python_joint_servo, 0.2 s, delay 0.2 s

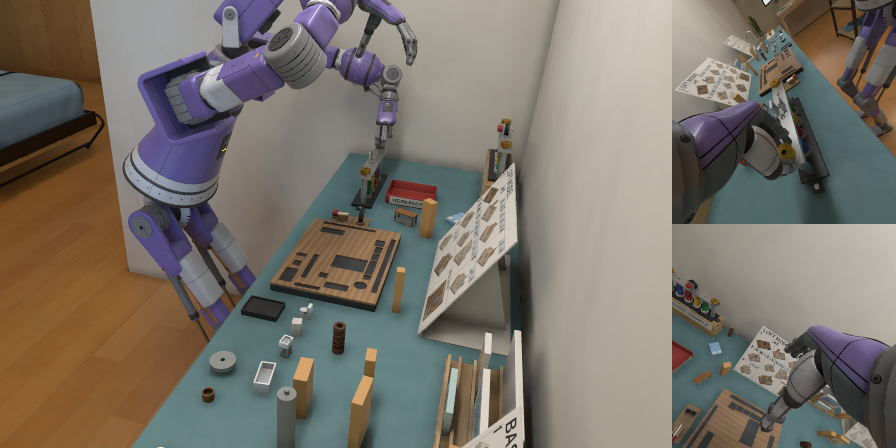R joints 139 20 -61 96 79 -115 70, 462 -26 1304, 0 0 -100, 100 0 0, 96, tips 15 -12 123, 21 106 124, 4 106 125, -13 107 122. L joints 108 85 -97 80 130 -77 -96, 395 451 926, 1 0 -100, -15 99 0, 22, tips 16 -28 124, 24 -65 125, 6 -66 125, -10 -43 56. Torso joints 435. Base. Camera 676 -1297 1552, -20 86 -47, 96 26 6
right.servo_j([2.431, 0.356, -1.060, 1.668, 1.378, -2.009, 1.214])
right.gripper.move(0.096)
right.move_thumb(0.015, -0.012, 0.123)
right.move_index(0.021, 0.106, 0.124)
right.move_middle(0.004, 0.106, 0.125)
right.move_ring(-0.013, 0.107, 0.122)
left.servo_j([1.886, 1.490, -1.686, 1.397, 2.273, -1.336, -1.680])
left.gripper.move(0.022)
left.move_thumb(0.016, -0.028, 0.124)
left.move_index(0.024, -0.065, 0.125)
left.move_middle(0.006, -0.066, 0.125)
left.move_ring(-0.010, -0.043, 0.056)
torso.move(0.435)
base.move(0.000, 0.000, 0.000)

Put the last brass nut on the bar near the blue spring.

right.servo_j([2.434, 0.354, -1.059, 1.665, 1.379, -2.011, 1.213])
left.servo_j([1.961, 1.225, -1.766, 1.164, 2.120, -1.787, -2.336])
left.gripper.move(0.008)
left.move_thumb(0.016, -0.051, 0.117)
left.move_index(0.022, -0.055, 0.122)
left.move_middle(0.006, -0.054, 0.120)
